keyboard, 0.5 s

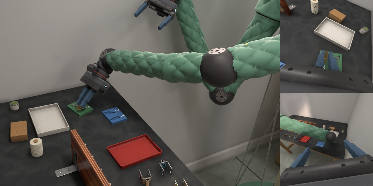R 60 480 1364, -59 42 -68, -80 -21 56, 110. L -192 754 1144, -51 70 -50, -70 0 72, 14. Camera 797, 3 52 85, 100 -5 0

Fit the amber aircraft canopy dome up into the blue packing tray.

L> d49 r12 e15 x2
